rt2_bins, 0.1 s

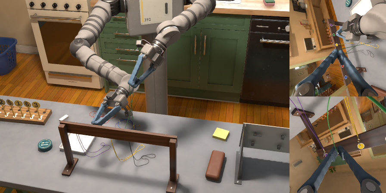R 788 -397 1024, 72 -67 -18, 69 68 25, 1. L 735 -230 1155, 42 -69 -59, -23 55 -80, 0. Camera 1907 -356 1965, -79 12 -60, 18 98 -5

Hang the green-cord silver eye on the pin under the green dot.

0 129 127 127 128 128 128 255 128 128 128 127 129 128 255
